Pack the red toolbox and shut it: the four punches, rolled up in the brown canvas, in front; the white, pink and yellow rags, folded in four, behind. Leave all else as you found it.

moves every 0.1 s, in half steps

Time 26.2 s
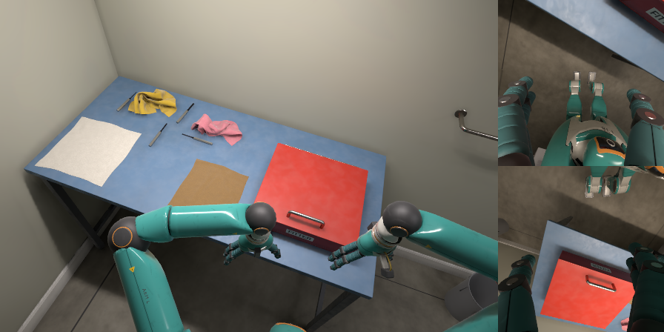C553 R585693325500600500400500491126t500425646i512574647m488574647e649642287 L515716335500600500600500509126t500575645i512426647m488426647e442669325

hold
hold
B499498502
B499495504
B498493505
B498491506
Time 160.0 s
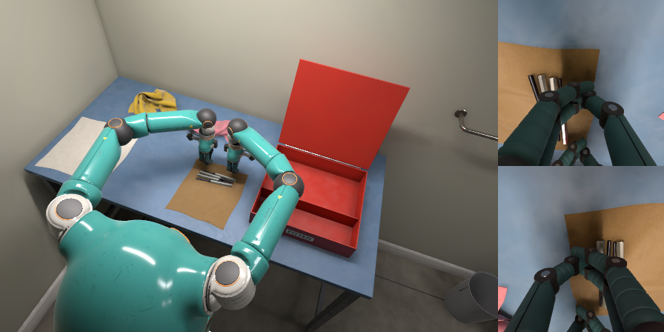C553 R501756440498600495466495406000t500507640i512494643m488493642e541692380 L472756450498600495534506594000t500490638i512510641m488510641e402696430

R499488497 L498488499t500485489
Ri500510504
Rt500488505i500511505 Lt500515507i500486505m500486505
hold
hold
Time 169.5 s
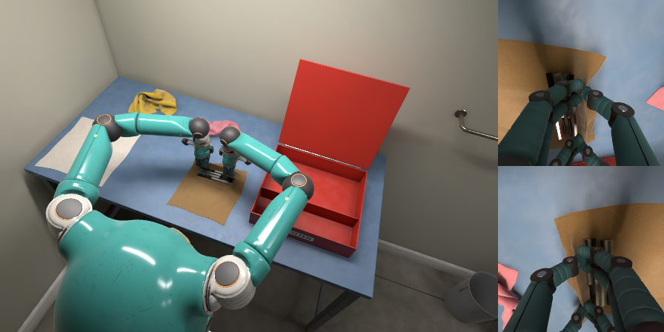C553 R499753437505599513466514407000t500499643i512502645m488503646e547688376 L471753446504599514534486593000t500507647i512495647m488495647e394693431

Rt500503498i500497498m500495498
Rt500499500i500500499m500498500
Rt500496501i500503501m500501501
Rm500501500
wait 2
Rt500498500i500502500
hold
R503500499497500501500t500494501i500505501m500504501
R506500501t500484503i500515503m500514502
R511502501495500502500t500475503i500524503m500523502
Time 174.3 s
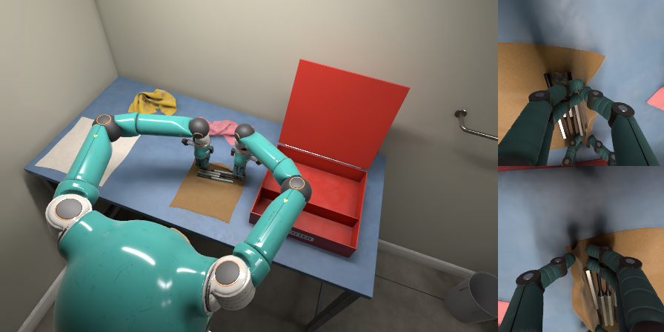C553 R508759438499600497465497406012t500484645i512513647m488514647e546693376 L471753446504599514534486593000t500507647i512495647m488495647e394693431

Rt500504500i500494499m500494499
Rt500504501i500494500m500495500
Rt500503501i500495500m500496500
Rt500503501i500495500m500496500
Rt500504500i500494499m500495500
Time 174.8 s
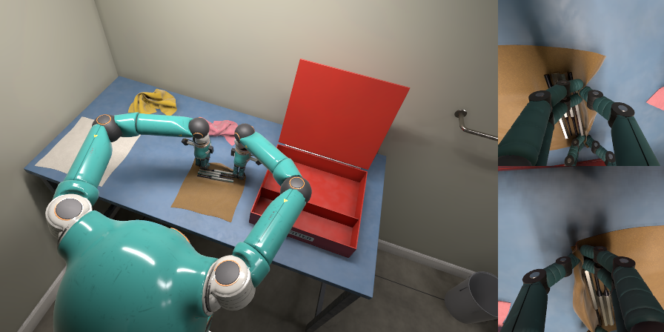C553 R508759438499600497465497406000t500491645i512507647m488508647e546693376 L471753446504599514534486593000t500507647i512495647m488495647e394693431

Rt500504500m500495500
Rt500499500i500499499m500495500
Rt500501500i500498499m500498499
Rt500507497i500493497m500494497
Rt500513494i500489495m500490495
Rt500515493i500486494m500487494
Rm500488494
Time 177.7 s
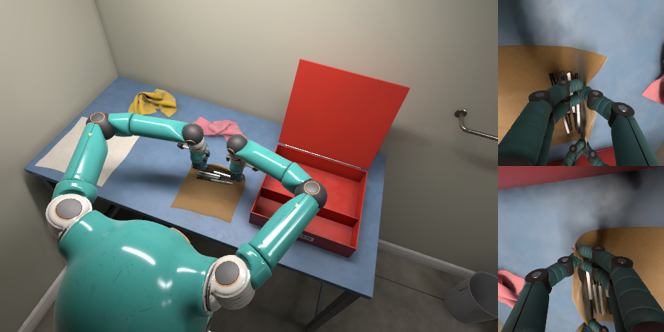C553 R506752432507598519466520408000t500493645i512505647m488505647e555686369 L469749441508597523534476591000t500507647i512495647m488495647e389691431

R498500492509500496500 L495502488509500496500
R498502487512500495500 L492504485512500495500
R496502486516500495500e510490490 L492506482514500494500e489494499
R495504484516500495500 L492506480516500495500
R495502484516500495500 L492504480517500493500
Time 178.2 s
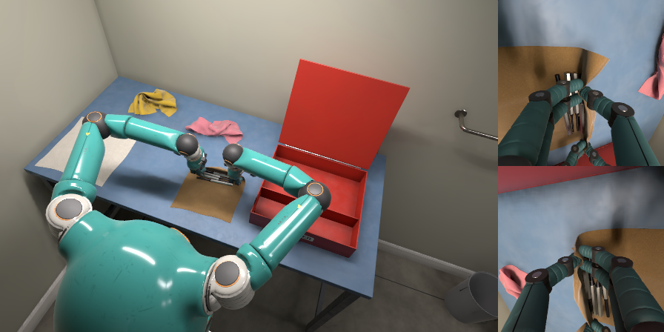C553 R505752429511595530467533411000t500493645i512505647m488505647e557685366 L468750438512593534532464587000t500507647i512495647m488495647e387690431

R495504484516500495500 L492508482514500494500
R493506483514500494500 L492510482514500496500
R494508481514500494500 L493512483514500496500
R492508480514500494500 L494512481512500495500
R493508483514500494500 L495510484511500497500
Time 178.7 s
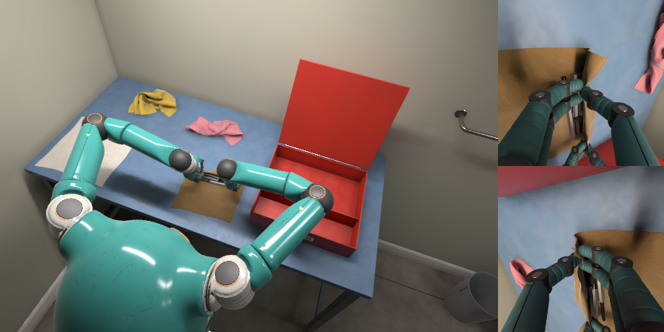C553 R504753424516588544469547417000t500493645i512505647m488505647e559686365 L466753433517587546530451582000t500507647i512495647m488495647e386692431

R494508486514500496500 L494508486509500496500
R495506488511500497500 L495508488506500497500
R496502491508500498500 L496506491505500498500
hold
hold
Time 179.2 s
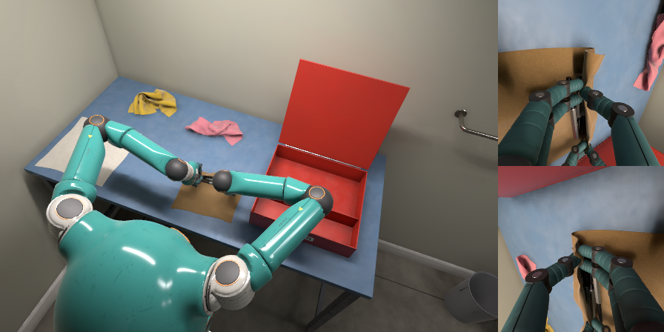C553 R503754422519584552471555422000t500493645i512505647m488505647e559688365 L465754430519584551529445578000t500507646i512495647m488495647e386694431

hold
hold
L500500500
R499502497 L499502497501500498500
R497504494503500499500 L498504492503500499500
R496506491 L495506488504498500500
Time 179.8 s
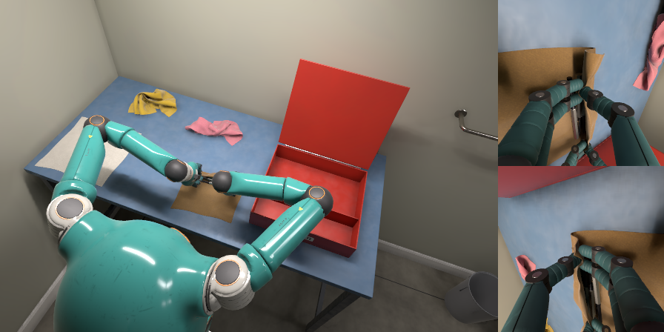C553 R503755421519583552471555422000t500493645i512505647m488505647e559688365 L465755430519583552529444578000t500507647i512495647m488495647e386695431

R496506491504500497500 L496508486505498498500
R498506490504500497500 L496508486
R498506490504500497500e499500502 L496508486503500499500
R499504493503500499500e500498500 L496504491503500499500
R497502496e500500500 L497502496503500499500
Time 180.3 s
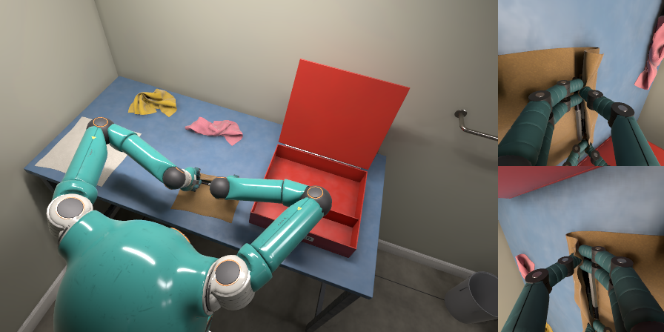C553 R502756419520581555472558424000t500493645i512505647m488505647e559689365 L464756426520581555528441576000t500506646i512495647m488495647e388697431

Rt500513494i500489495m500490495e500500500
Rt500508496i500492497m500493497
Rt500507497i500493497m500494497
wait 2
Rt500505497i500495497m500496498 Lt500485492i500510495m500511494
Rt500499499i500502499m500502499 Lt500495496i500501498m500502497
Rt500492500i500509500m500510500 Lt500507498i500492499m500491499
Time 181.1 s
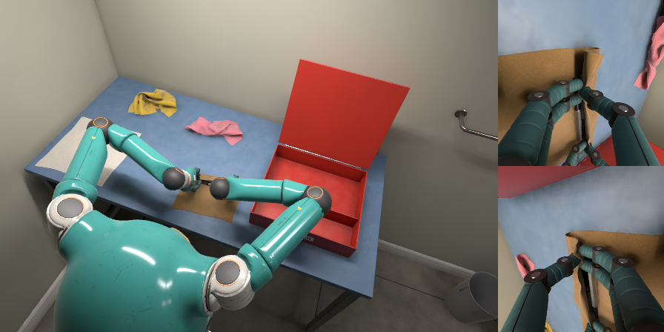C553 R502756419520581555472558424000t500492645i512507647m488506646e559689366 L464756427520581556528441576000t500507646i512494646m488494646e388697431

Rt500490501i500511500m500512500 Lt500512500i500489500m500488500
Rt500491501i500510500m500512501 Lt500513500i500488500m500487500
Rm500509500 Lt500507501i500493501m500493501
Ri500502500m500505500 Lt500502500i500497500m500498500
hold
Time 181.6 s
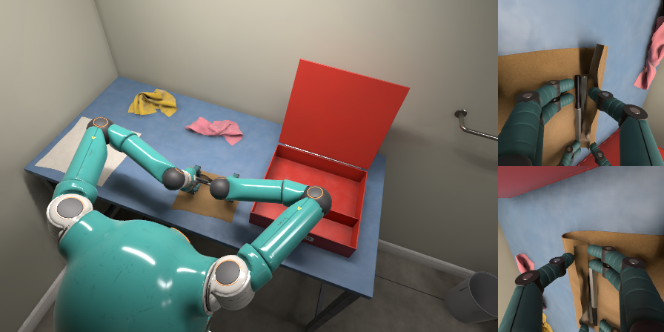C553 R502756419520581555472558424020t500481646i512517647m488519646e559689366 L463756427520581556528441576019t500519646i512482646m488482647e388697431

Rm500499500
Rm500498500
hold
hold
hold
hold
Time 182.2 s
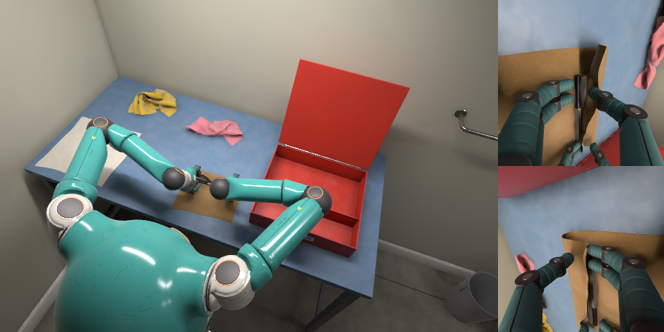C553 R502756419520581555472558424019t500481646i512517647m488518646e559689366 L463756427520581556528441576019t500519646i512482646m488482646e388697431

R498492492497500501500t500495500i500505500m500505500 L496494491495500502500t500505500i500495500m500495500
R494484481492500502500t500491500i500509500m500509500 L492486480491500504500t500509500i500491500m500491500
R493474476483500507500 L490478476486500506500e495474502
R493470471476500510500 L487474477477500508500
R491466470472500510500 L486470479473500508500
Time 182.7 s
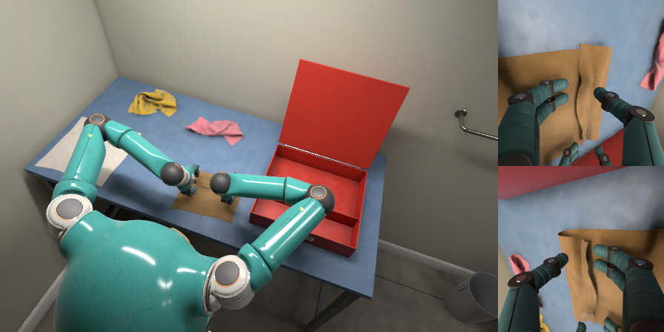C553 R500752414516588545470548418036t500473646i512525647m488526646e560685364 L461752422517587546530451582036t500527646i512474646m488474647e387692431

R491468470469500511500i500501500 L485470481472500510500
R488472467472500510500 L482472479472500510500
R488480462475500509500 L479476475474500511500
R488484459476500507500e500482496 L477480472476500510500
R487488457478500507500 L473484470477500508500
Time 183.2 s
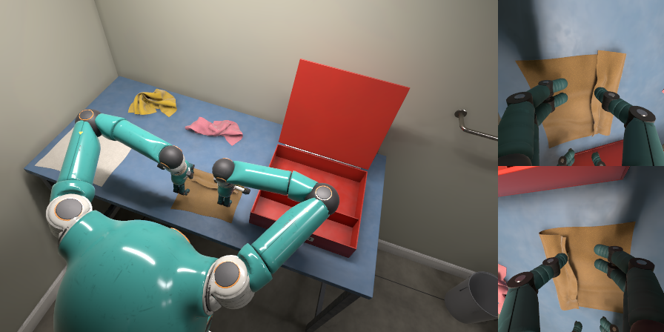C553 R497745403508597522467523409037t500472646i512526647m488527646e561679362 L456745415508597523533475591037t500528646i512473646m488473647e382687430

R485488456480500508500 L471488469477502508500
R485488456480500508500 L471488469479500509500
R488490459481500506500 L476488473482500508500
R489492465484500505500 L477490474483500507500
R490492472486500504500 L482494479486500506500
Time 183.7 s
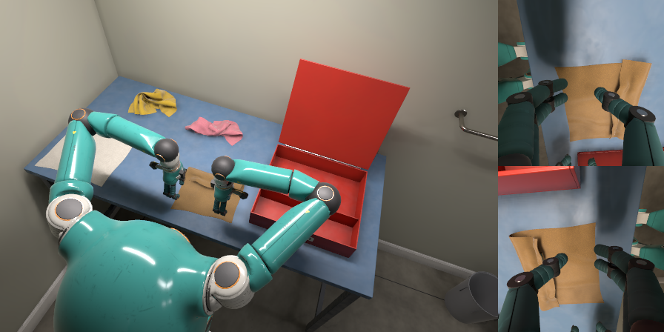C553 R493742392502600505466505406037t500472646i512526647m488527646e561678361 L449742406502600505534495594037t500528646i512473646m488473647e378686430

R492494477489500503500 L485496485489500503500
L492498494
hold
L501500498
hold
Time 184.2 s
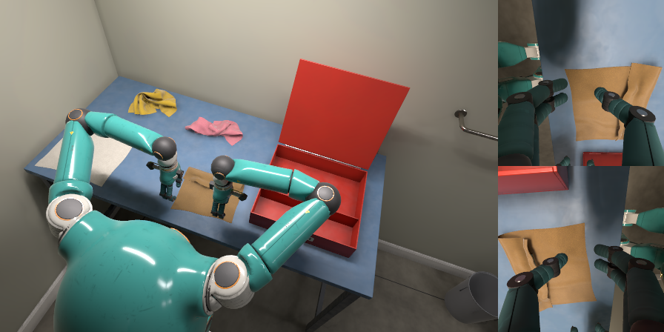C553 R492741389500600500466500406037t500472646i512526647m488527646e561678361 L447741404501600500534500594037t500528646i512473646m488473647e376686429

R500502500
R501510503 L503508499499496502500e504498500
R503518506497498501500 L507518499497492501500e506502501
R504526509496496503500 L511526497497488501500
R505532512496496503500 L512532495497486501500
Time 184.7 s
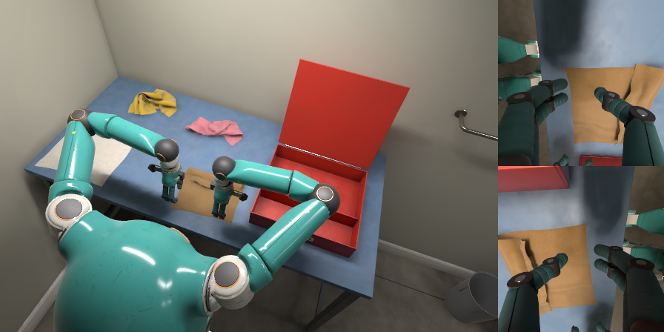C553 R492745390499600499467498406037t500472646i512526647m488527646e561680361 L448745404500600499529501596037t500528646i512473646m488473647e378687430

R506532514497496501500 L514532496497486501500
R505534512497496501500 L513534498497486501500
R504534509 L510534498497488501500
R503534506500498500500 L506534497499492502500
R502534505500498500500 L503534499
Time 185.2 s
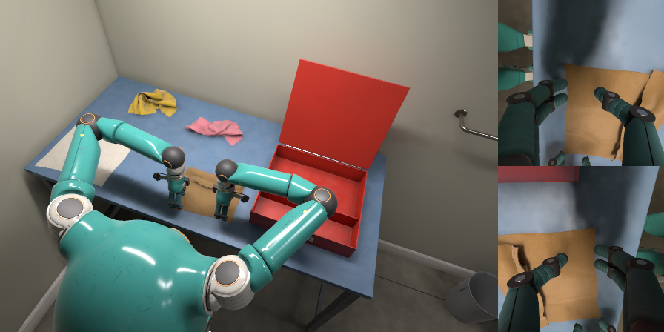C553 R494754393499600497470496405037t500472646i512526647m488527646e561686363 L451754403498600497518504598037t500528646i512473646m488473647e382693431

R499534502 L500534500
R500528500 L500528500
R500518500 L500518500
R501512498t500499500 L500510500
hold
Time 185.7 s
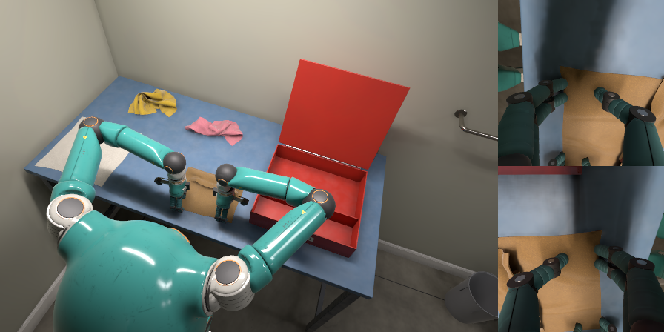C553 R494759393499600498470497405036t500474645i512526647m488527646e561689363 L451759403499600498518502598037t500527645i512473646m488473647e382696431

L500508500497500501500
Rt500498501i500501500
Rt500502501i500496500m500497500 Lt500497500i500504500m500504500
Rt500503500m500496500 Lm500505500
Ri500496500 Lt500496500i500504500
Rt500503500i500496500m500496500 Li500504500m500504500
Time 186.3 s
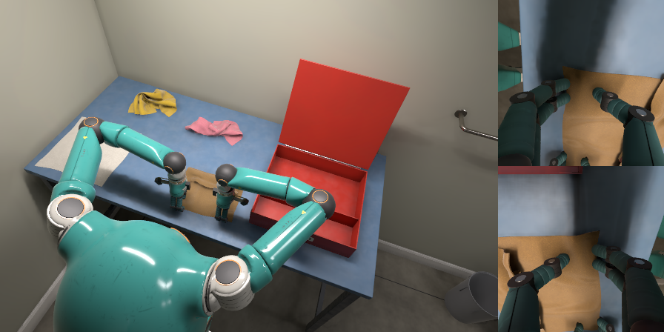C553 R494759393499600498470498405030t500475645i512522646m488523646e561689363 L451759403499600498518503598030t500524645i512477646m488478646e382696431

Rt500503501i500496501m500496501 Lt500497501i500504500m500504500
Ri500496501 Lt500497501i500504500m500504500
Rt500503501i500496500m500496500 Lt500497501i500504501m500504501
Rt500504501i500495500m500495500 Lt500496500i500504500m500504500
Rt500504500i500495500m500495500 Lt500496500i500505500m500505500
